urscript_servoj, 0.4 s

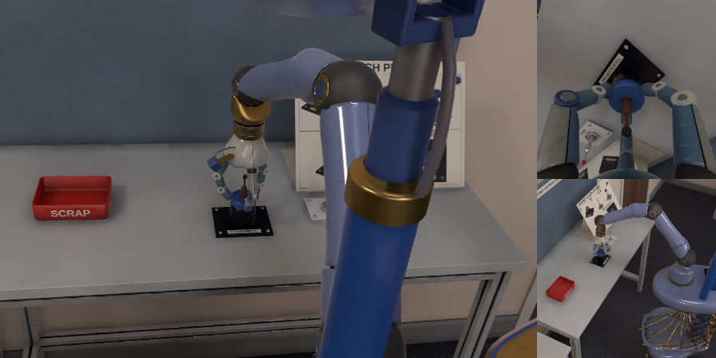R joints 30 40 22 81 -16 62 9, 578 -144 68, 0 0 -100, 97 -25 0, 46, tips 0 -31 146, 27 16 146, -27 15 146. Torso joints 492. Camera -299 423 792, 68 -49 -54, -54 -84 8
servoj([0.5185, 0.6959, 0.3834, 1.4127, -0.2719, 1.0848, 0.1612])
rq_move(172)
set_thumb([0.000, -0.031, 0.146])
set_index([0.027, 0.016, 0.146])
set_middle([-0.027, 0.015, 0.146])
set_torso([0.492])

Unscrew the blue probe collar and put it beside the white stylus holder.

servoj([0.6288, 0.7336, 0.5670, 1.4102, -0.4099, 1.1159, -0.6023])
rq_move(199)
set_thumb([0.000, -0.020, 0.142])
set_index([0.014, 0.007, 0.141])
set_middle([-0.013, 0.007, 0.141])
